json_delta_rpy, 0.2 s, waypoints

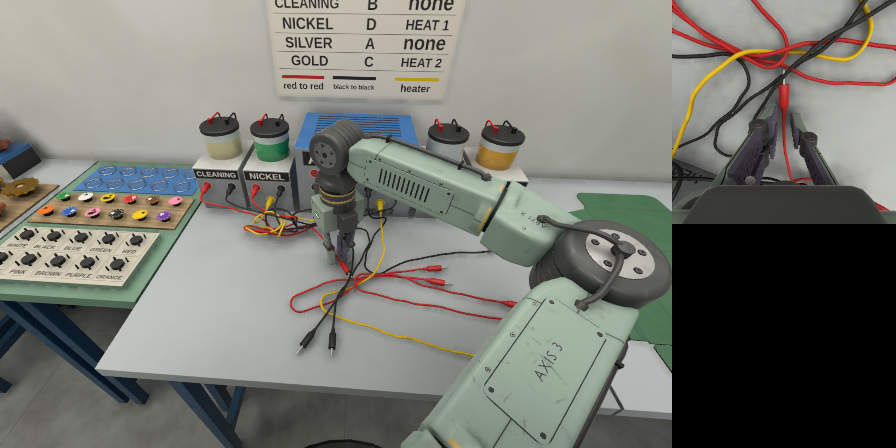R 686 30 820, -1 0 -100, -53 85 0, 17. Base. Camera 240 5 1300, 75 5 -66, 6 -100 0

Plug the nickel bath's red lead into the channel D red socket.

{"arm": {"position": {"x": -9.6, "y": -6.6, "z": 0.0}, "rotation": {"roll": 0.0, "pitch": -0.1, "yaw": 0.0}}, "base": {"forward": -0.1, "left": -0.1, "turn_left": 0.0}}
